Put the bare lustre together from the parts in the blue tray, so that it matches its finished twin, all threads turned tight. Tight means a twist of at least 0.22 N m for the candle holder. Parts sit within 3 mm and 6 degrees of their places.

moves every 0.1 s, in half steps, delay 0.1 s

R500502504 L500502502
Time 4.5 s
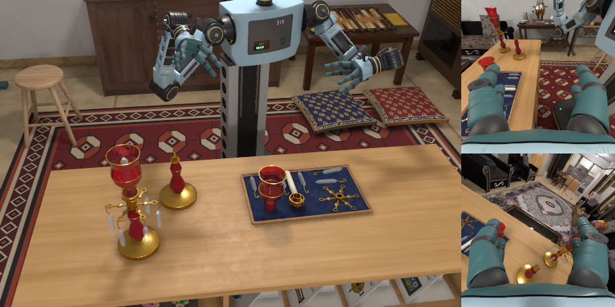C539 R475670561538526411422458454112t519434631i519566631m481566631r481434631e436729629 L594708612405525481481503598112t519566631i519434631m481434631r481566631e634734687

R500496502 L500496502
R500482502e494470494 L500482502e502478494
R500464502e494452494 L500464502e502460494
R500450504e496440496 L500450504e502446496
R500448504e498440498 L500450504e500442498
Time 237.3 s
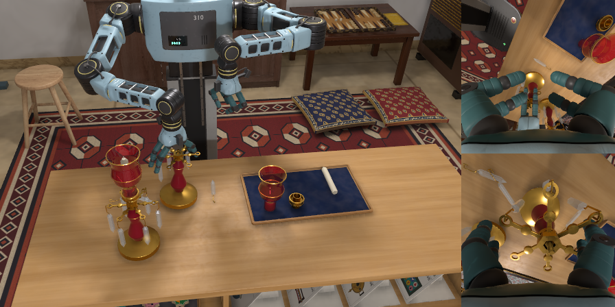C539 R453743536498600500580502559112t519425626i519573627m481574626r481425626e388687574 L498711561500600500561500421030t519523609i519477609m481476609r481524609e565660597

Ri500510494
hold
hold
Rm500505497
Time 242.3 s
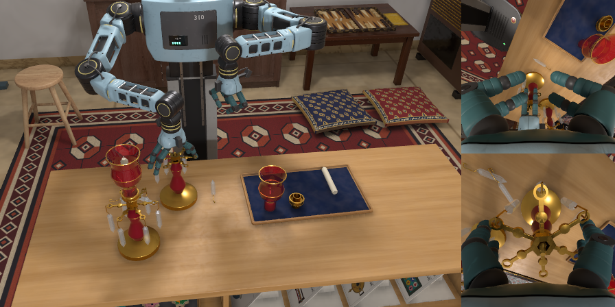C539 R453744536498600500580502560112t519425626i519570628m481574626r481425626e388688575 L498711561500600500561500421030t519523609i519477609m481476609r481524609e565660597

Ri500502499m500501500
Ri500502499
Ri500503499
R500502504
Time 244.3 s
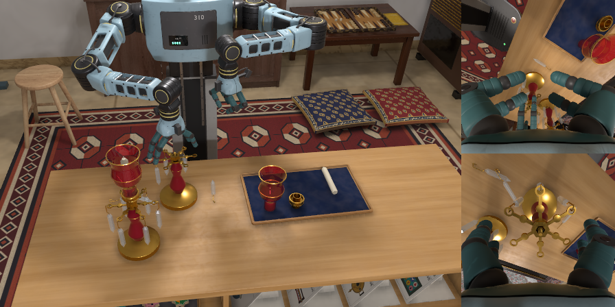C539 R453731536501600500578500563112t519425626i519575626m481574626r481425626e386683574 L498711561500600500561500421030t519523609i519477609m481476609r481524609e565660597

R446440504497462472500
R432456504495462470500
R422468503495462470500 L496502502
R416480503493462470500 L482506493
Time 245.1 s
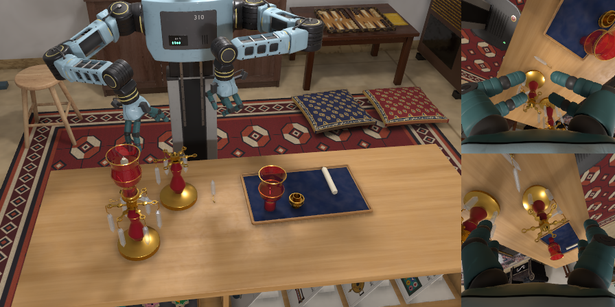C539 R433717537531595501543485589112t519425626i519575626m481575626r481425626e360681587 L493712559500600500561500421030t519523609i519477609m481476609r481524609e561660594

R410502503485464471500 L390512440
R412502503483466471500 L386514438498498502500
R412500503481466469500 L384516438
R414498503479468469500 L388526440498498502500
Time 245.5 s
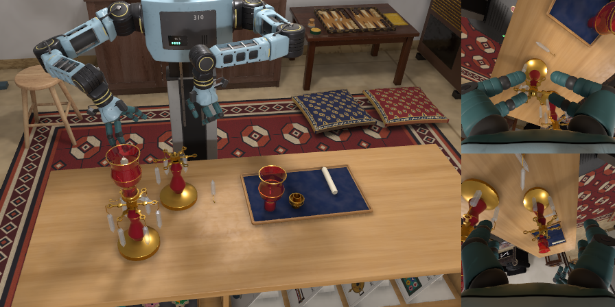C539 R419717537546589501522487597112t519425626i519575626m481575626r481425626e349680598 L477714549501600501561500421030t519523609i519477609m481476609r481524609e544661585

R418496503479468471500 L394540442
R428494503481474475500 L412562453
R444494504485478481500 L431580464
R466494503488486488500 L459580479
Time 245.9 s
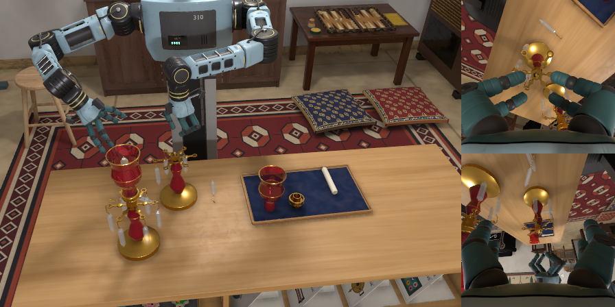C539 R406717537560580501504495600112t519425626i519575626m481575626r481425626e343678607 L460719539501600502562501422030t519523609i519477609m481476609r481524609e524664581

L480570489
L494546496
L500526500
hold
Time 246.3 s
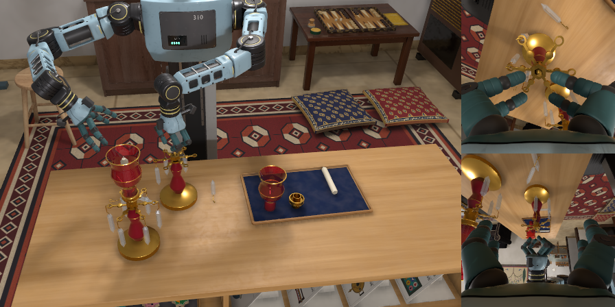C539 R402716537564576501498500600112t519425626i519575626m481575626r481425626e341677609 L454730536501600501562500422030t519523609i519477609m481476609r481524609e516669581

hold
hold
hold
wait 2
R504502504 L504500502
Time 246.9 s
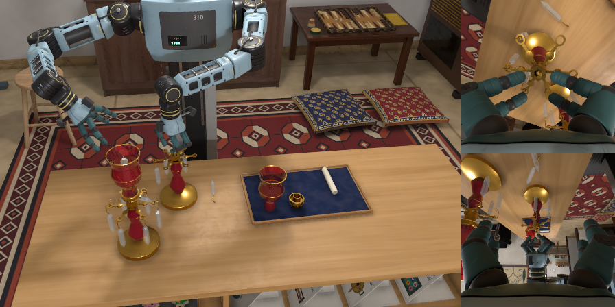C539 R402716538564576501498500600112t519425626i519575626m481575626r481425626e341677609 L454732536500600500562500422030t519523609i519477609m481476609r481524609e516670581

hold
L504500502
R504500502
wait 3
L502510504494498498500
L502520506488500496500
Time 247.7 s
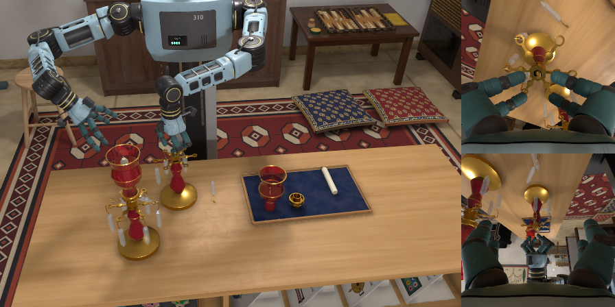C539 R402716538564576501498500600112t519425626i519575626m481575626r481425626e341678609 L455732536500600500562500422030t519523609i519477609m481476609r481524609e517670581

L502532506480500491500
L502540506476500489500
L502546502480500489500
L502546500486500494500
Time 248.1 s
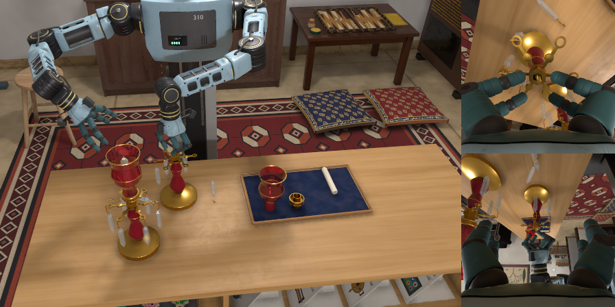C539 R402716538564576501498500600112t519425626i519575626m481575626r481425626e341678609 L455735536504600492562491422030t519523609i519477609m481476609r481524609e517670581

L504542498
L504534498
L504522500
hold
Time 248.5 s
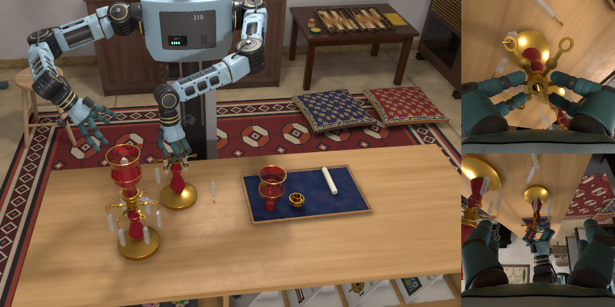C539 R402716538564576501498500600112t519425626i519575626m481575626r481425626e341678609 L455742536507599486562485423030t519523609i519477609m481476609r481524609e516673581

hold
hold
Lt500495500i500505500m500505500r500495500
L502502502
Lt500497500m500505500r500495500
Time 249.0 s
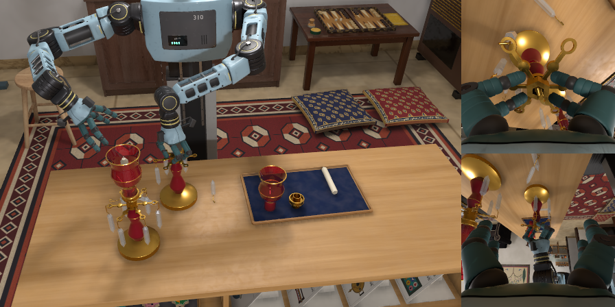C539 R402716538564576501498500600112t519425626i519575626m481575626r481425626e341678609 L455743535507599486562485423029t519522609i519477609m481477609r481523609e516673581

Lt500501499i500499500m500499500
Lt500497498i500504498m500504497r500497498
hold
Lr500497498
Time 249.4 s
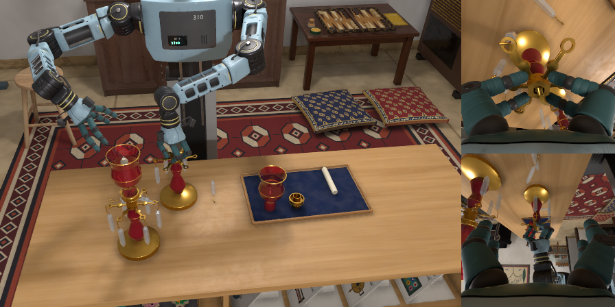C539 R402716538564576501498500600112t519425626i519575626m481575626r481425626e341678609 L455743536507599486562485423024t519520609i519480609m481480609r481519609e516673581

Lm500503499
Lt500496498i500504499m500504499r500496498
hold
Li500505498m500505498r500495497
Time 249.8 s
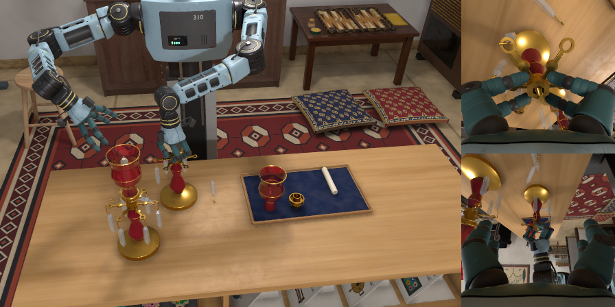C539 R402716538564576501498500600112t519425626i519575626m481575626r481425626e341678609 L455743535507599486562485423022t519519609i519481608m481481608r481518608e516673581

Lt500495497i500506497r500494496
Lt500494497m500506497r500493496
Li500507497m500507497
Lt500493496i500508496r500492495
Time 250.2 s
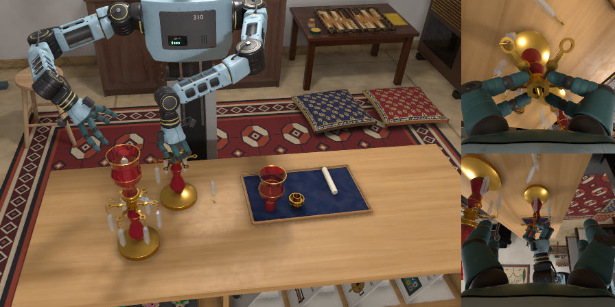C539 R402716538564576501498500600112t519425626i519575626m481575626r481425626e341678609 L455743535507599486562485423022t519519609i519481608m481481608r481518608e516673581

L502502502502500502500m500508496r500491495
L502502502506500502500i500509495m500509496r500491494
L502502502508500504500t500492495i500510495m500509495r500490494
L502502502510500504500
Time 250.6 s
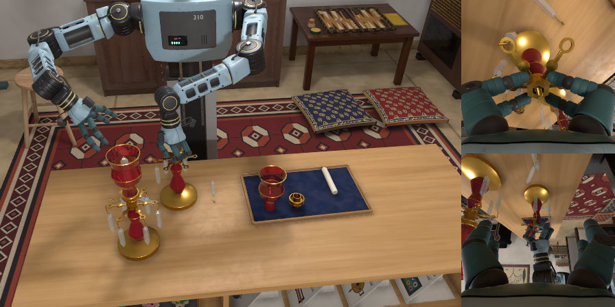C539 R402716538564576501498500600112t519425626i519575626m481575626r481425626e341678609 L455743536506599487562486423021t519519609i519481608m481481608r481518609e516674581

L502500502512500506500t500491494i500511493m500511494r500489492
L502500502514500506500
L502500502512500506500t500490494i500513492m500512493r500488492
L502500502512500506500
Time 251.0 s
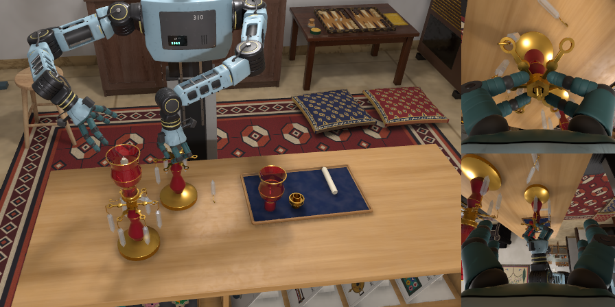C539 R402716538564576501498500600112t519425626i519575626m481575626r481425626e341678609 L455744536504600493562492422021t519519609i519481608m481481608r481518608e516675581

L502500502510500506500
hold
hold
hold
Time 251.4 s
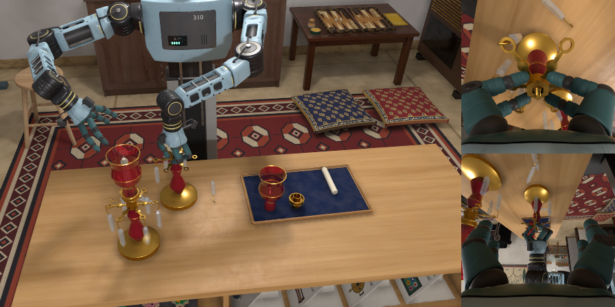C539 R402716538564576501498500600112t519425626i519575626m481575626r481425626e341677609 L455744536500600499562499422021t519518609i519481608m481481609r481518608e515676581

hold
hold
hold
hold
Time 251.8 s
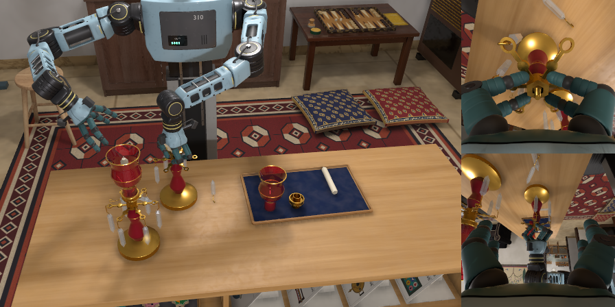C539 R402716538564576501498500600112t519425626i519575626m481575626r481425626e341677609 L455744536500600499562500422021t519518609i519481608m481481609r481518608e515676581

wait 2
Rt500501500i500499500m500499500
Rt500503502i500497502m500497502r500503502
Rt500506504i500494504m500494504r500506504
Rt500507505i500493505m500492505r500508505
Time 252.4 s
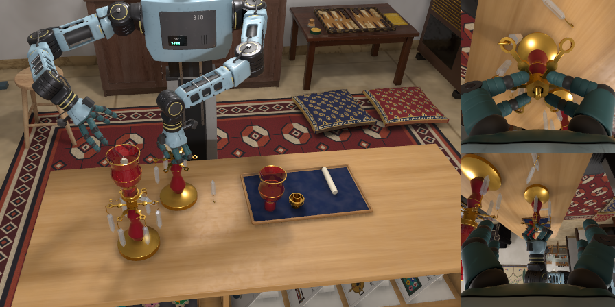C539 R402716538564576501498500600112t519427627i519573627m481574627r481426626e341678609 L455744536500600499562499422021t519518609i519481608m481481609r481518608e515676581

Rt500506504i500494504m500493504r500507504
Rt500504502i500496502
hold
hold
Rt500501500i500498500m500498500r500501500 L502498502
